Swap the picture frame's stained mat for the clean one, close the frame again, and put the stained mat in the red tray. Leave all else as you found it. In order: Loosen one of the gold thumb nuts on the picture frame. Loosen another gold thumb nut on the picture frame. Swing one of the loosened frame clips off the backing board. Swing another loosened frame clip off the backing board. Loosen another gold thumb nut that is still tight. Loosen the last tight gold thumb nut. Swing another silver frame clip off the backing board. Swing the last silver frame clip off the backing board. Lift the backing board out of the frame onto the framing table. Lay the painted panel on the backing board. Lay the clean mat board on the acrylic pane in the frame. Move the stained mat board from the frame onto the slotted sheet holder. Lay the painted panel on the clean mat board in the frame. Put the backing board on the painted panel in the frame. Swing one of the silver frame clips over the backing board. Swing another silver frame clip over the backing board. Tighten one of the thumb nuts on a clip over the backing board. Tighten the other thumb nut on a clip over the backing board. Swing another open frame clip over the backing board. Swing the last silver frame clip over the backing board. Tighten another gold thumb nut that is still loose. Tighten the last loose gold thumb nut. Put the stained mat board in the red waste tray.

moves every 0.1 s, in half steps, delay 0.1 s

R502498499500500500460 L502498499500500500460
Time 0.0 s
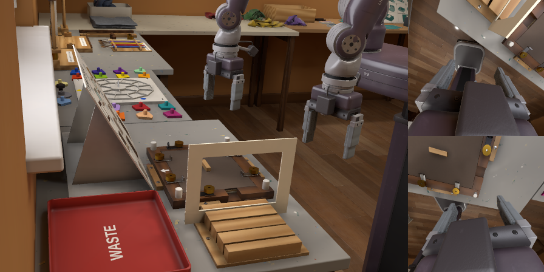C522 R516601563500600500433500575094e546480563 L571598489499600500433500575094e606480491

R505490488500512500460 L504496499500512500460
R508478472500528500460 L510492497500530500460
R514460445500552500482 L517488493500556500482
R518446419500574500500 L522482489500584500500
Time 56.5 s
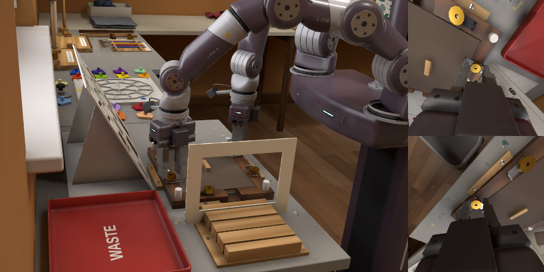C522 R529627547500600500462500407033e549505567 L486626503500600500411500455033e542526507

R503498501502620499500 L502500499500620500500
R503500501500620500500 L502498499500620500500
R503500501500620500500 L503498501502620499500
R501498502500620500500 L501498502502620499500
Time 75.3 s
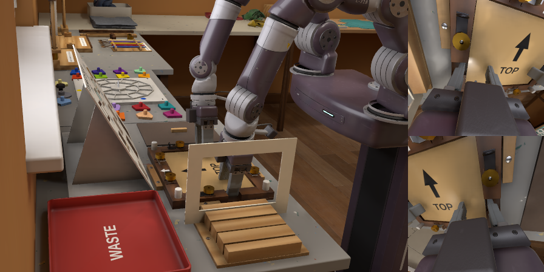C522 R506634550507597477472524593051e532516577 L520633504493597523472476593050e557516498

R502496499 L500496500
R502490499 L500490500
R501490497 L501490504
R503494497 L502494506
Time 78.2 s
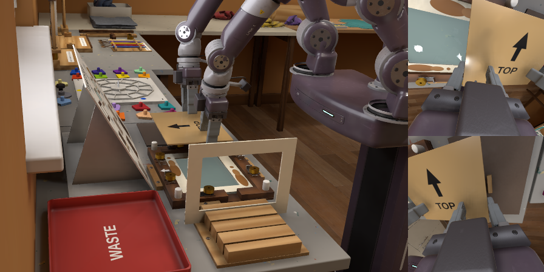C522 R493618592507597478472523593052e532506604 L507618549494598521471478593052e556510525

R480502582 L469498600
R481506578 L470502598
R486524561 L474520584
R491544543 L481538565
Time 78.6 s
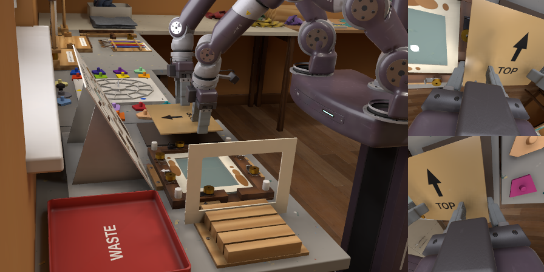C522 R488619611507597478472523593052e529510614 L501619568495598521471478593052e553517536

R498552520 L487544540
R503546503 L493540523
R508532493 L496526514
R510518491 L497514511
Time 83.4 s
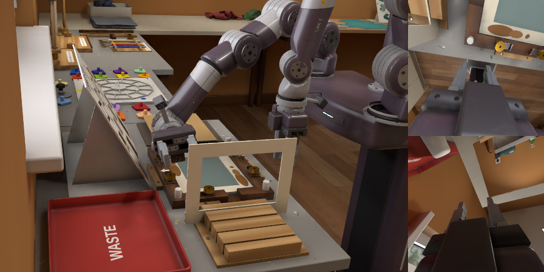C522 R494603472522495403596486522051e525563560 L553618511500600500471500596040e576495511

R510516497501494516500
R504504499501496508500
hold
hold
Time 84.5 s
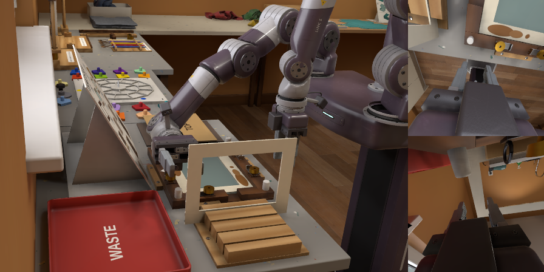C522 R496608471529500404596500529051e525567559 L553618511500600500471500596040e576495511

R523492472
R517496474502498499500
R508498481
R505496488
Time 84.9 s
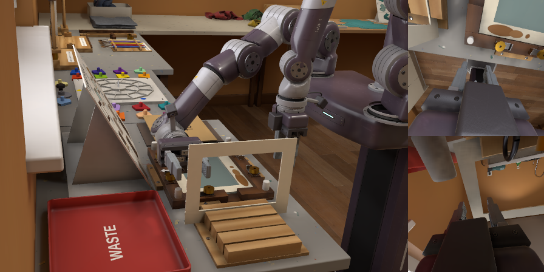C522 R500607466530500405595500530051e527567556 L553618511500600500471500596040e576495511

hold
hold
R501498502498500501497
hold
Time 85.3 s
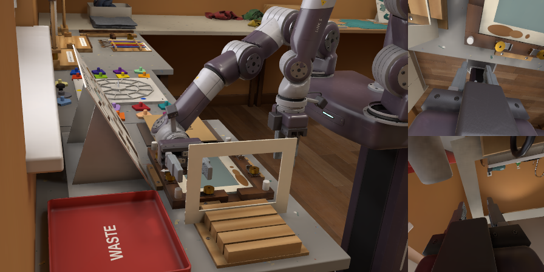C522 R501607464530500405595500530051e527567555 L553618511500600500471500596040e576495511

R501498502500500500497
hold
R503498501500500500497
hold
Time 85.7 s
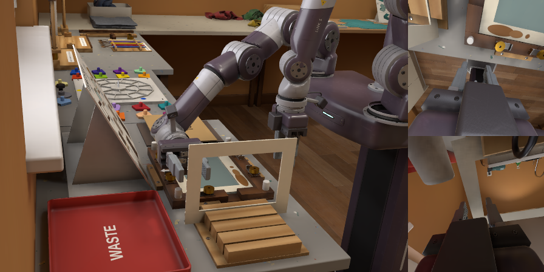C522 R501607464531500405595500531045e527568555 L553618511500600500471500596040e576495511

R503498501500500500497
hold
R501498502500500500497
hold
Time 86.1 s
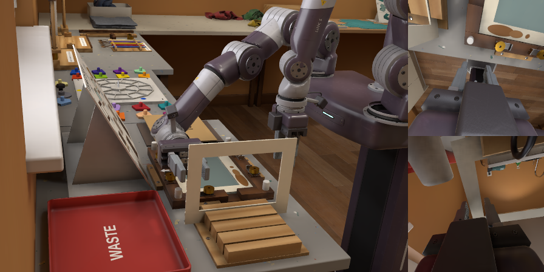C522 R501607464531500405595500531039e527568555 L553618511500600500471500596040e576495511

R503498501500500500497
R503498501
R503498501500500500497
hold
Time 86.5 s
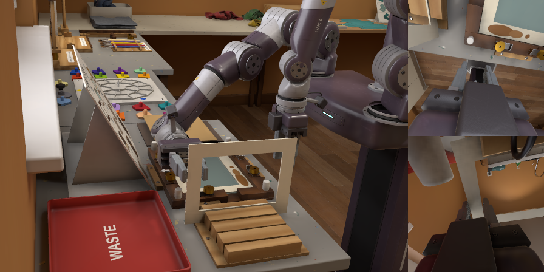C522 R501607464531500405595499531033e527568555 L553618511500600500471500596040e576495511

R501498502500500500497
hold
hold
hold
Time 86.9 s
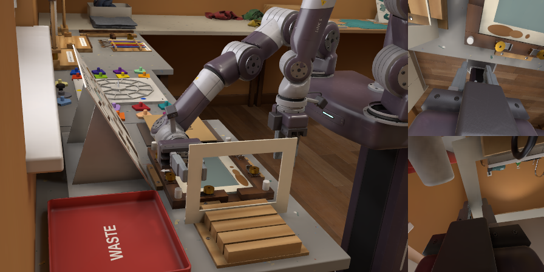C522 R501607464531500405595499531029e527568555 L553618511500600500471500596040e576495511

R503484501
R503468501
R503446501
R503432503499502498500
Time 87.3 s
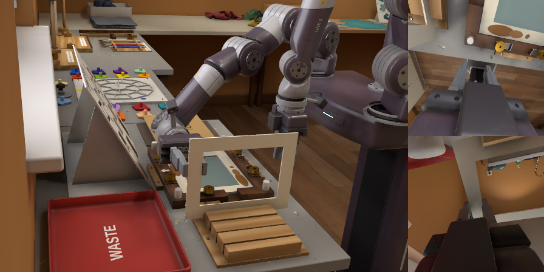C522 R501603464530500405595499530029e527565555 L553618511500600500471500596040e576495511

R499414511502508480500
R495406518509512462500
R491414526510516446500
R489428531510520438500
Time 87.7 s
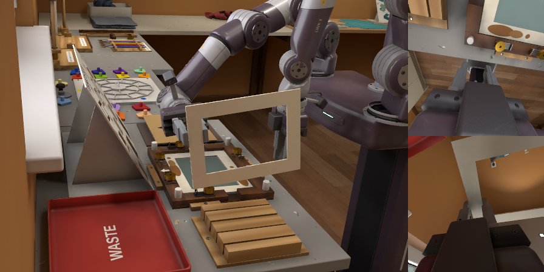C522 R500585466523499403595481523029e529548557 L553618511500600500471500596040e576495511

R486442534508522434500
R484450536506522433500
R482456537504522434500
R481460538502522434500
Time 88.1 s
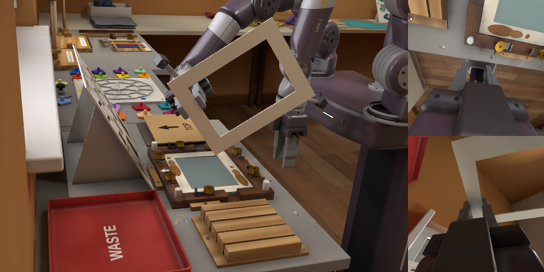C522 R496574473506497400577437506029e534531563 L553618511500600500471500596040e576495511

R481466540500524433500
R479470540498524434500
R478472543496524434500
R477478545495524437500
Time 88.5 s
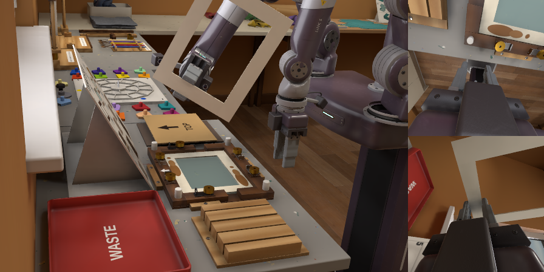C522 R492567482487498401538407496029e538520568 L553618511500600500471500596040e576495511

R475484548491526438500
R473488548489528438500
R472492549487528439500
R468498552485530440500
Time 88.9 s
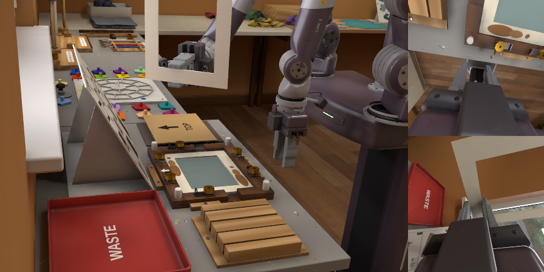C522 R486564492467502405491400501029e543512573 L553618511500600500471500596040e576495511

R465504555483532440500
R465508555481532441500
R466510557478534444500
R464512560477536447500
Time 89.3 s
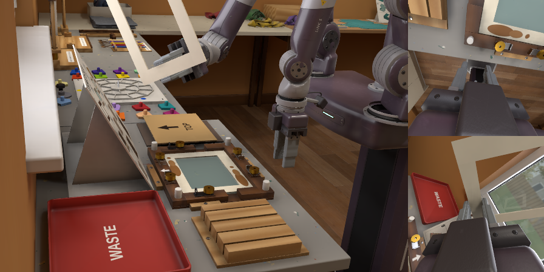C522 R478565504449509415451415520029e545507577 L553618511500600500471500596040e576495511

R466516563475536447500
R468516565473536448500 L498498501
R473520565473538450500 L487498498
R475524567472540452500 L471500495
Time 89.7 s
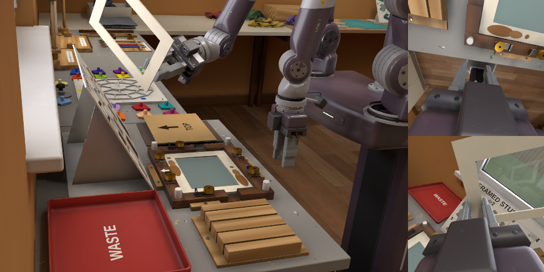C522 R471569517433518428432446550029e547504580 L552618511500600500471500596040e576495511

R480526567470540453500 L448502489
R483530571470542453500 L433504486
R489534571470542453500 L424506484
R497538570472542452500 L423508483
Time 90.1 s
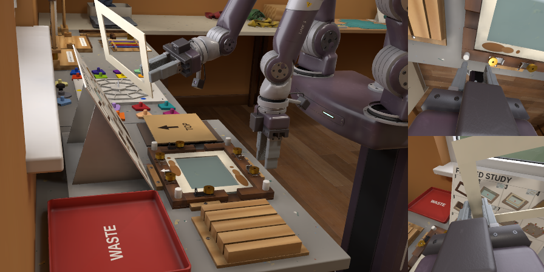C522 R467576532422530445439485578029e548502582 L540618508501600500471500596040e570497510

R507548569478542450500 L425514482
R521558565486540448500 L431522480
R544572553503526444500 L444534482
R568580541521510441500 L463540489
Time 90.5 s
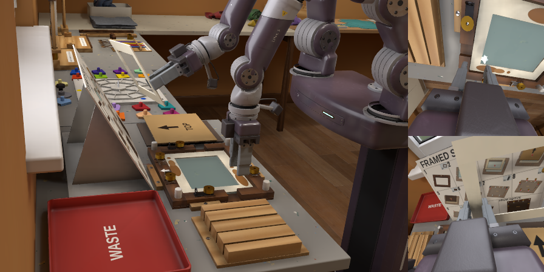C522 R470587546424553462465516592029e549499585 L524622504501600500471500596040e561504507

R589576535531500438500 L482534495499500503500
R598564530532496437500 L496522499
R591542528529494447500
R581526523525492454500
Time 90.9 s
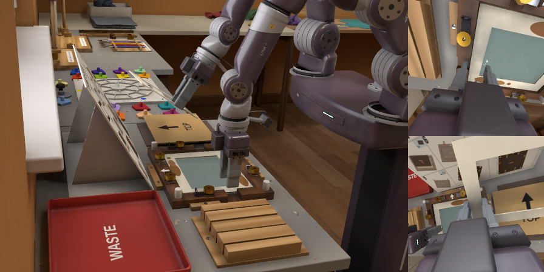C522 R488602553455586477472511596029e551496585 L521629503500600500471500596040e555511506

R576518520522492457500 L502498499
R579512519523492455500
R581502518525492454500
R564496515520492464500
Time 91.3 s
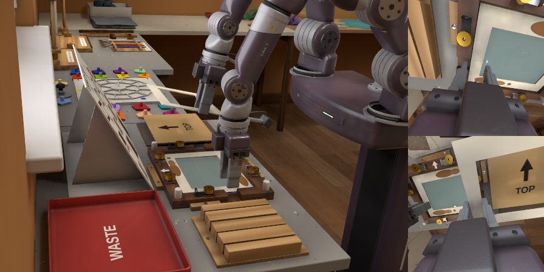C522 R504605558486599491471504596029e551494584 L521629503500600500471500596040e555511506

R539494511514494479500
R518494505507496489500
hold
R502498499
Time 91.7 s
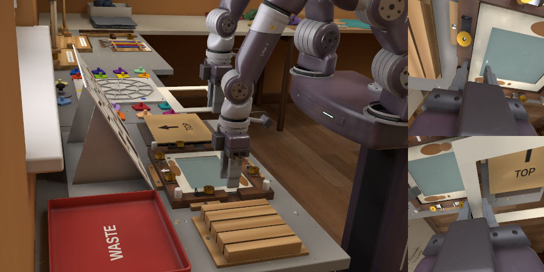C522 R511604560500600499469501595029e551494583 L521629503500600500471500596040e555511506

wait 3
L501500502
L501504502
L500506500
L500508500
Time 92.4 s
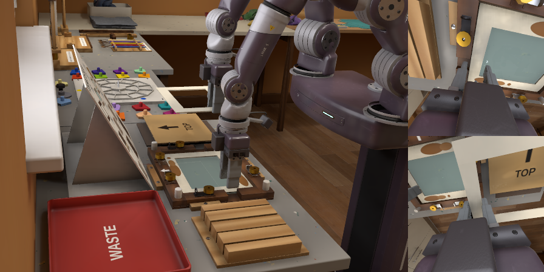C522 R511605559500600499468501595029e551494582 L521630503500600500471500596040e555511506

L502510499
L503510501
L503510501
L503510501
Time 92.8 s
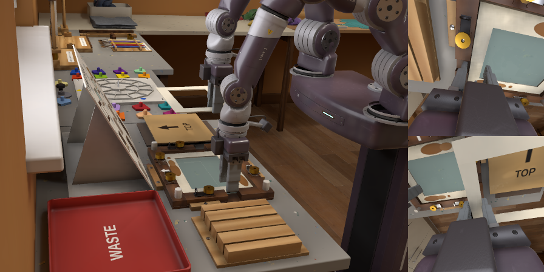C522 R511605559500600499468501595029e551494582 L521632503500600500471500596040e553513506

L502510499
L500508500
L500506500
hold
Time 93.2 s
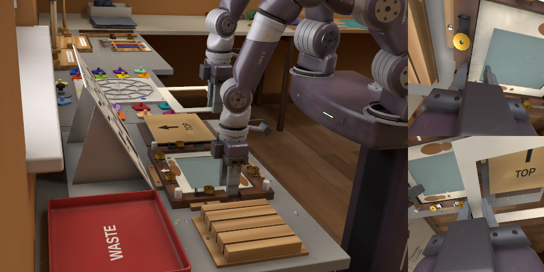C522 R511605559500600499468501595029e551494582 L520634503500600500471500596040e552515506

hold
hold
hold
L503498501500500500497
hold
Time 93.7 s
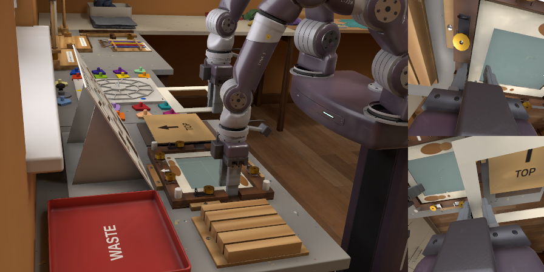C522 R512605559500600499468501595029e551494582 L520634503500600500471500596040e552515506

L502498499500500500497
hold
L502498499500500500497
hold
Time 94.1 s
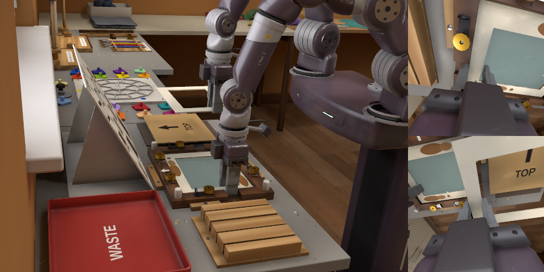C522 R511605559500600499468501595029e551494582 L520634503500600500471500596034e552515506

L501498502500500500497
hold
L502498499500500500497
L502498499
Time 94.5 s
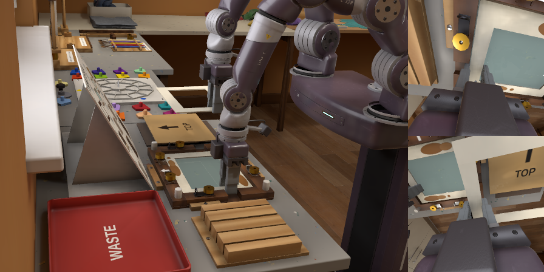C522 R511605559500600499468501595029e551494582 L520634503500600500471500596029e552515506

hold
hold
L503484501
L503468501
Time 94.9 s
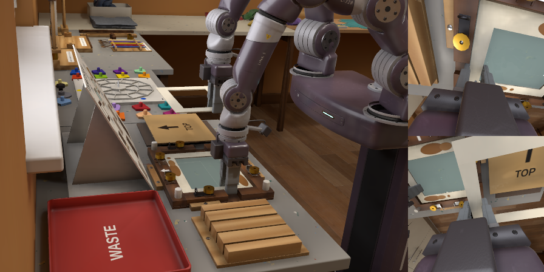C522 R511605559500600499468501595029e551494582 L521634503500600500471500596029e552515506

L500448500
L502434493
L514438460
L526454423
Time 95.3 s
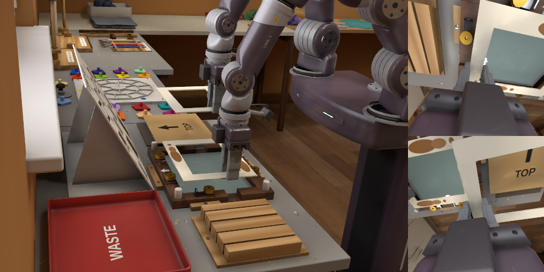C522 R511605560500600499468501595029e551494582 L521623502500600500471500596029e557508506

L533476399
R501500497 L536492390
R505502482 L538500387
R507502462 L538500387
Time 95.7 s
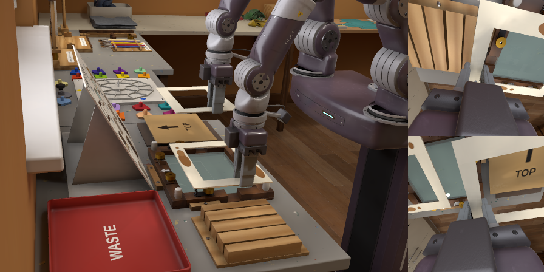C522 R512605559500600499468501595029e551494582 L528618480500600501471499596029e564503495

R511506436499502498500 L537500385
R516510413499502496500 L537500385
R517514402499502496500 L537502385
R517518402497502497500 L536504388
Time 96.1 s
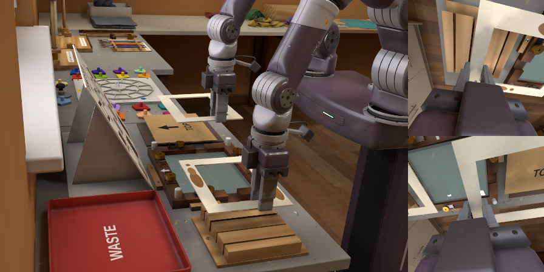C522 R514607544502600500469501595029e550497575 L535618456500600501471499596029e568505482

R516522405 L534510397
R516524407497502499500 L532518408
R516528407 L524530431
R516530407497500499500 L516538457
